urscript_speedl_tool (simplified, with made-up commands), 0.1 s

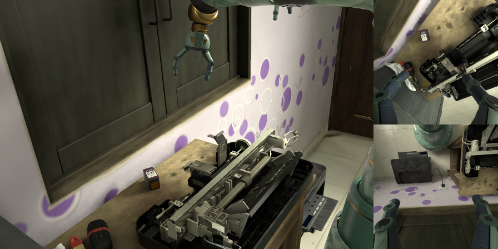R 254 177 1010, 0 100 0, -61 0 -79, 83, tips 0 -49 96, 0 49 97. L -8 260 784, -24 97 -10, 97 25 7, 63, tips 0 37 96, 0 -37 97. Camera 560, -3 44 90, 100 7 0

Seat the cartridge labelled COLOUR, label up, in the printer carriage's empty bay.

right: speedl(in_tool([-0.001, 0.002, 0.016, 0.00, 0.00, 0.00]), a=5)
right: rq_move(0)
right: set_thumb([0.000, 0.000, 0.000])
right: set_index([0.000, 0.000, 0.000])
left: speedl(in_tool([0.002, 0.003, 0.020, 0.00, 0.00, 0.00]), a=5)
left: rq_move(60)
left: set_thumb([0.000, 0.000, 0.000])
left: set_index([0.000, 0.000, 0.000])
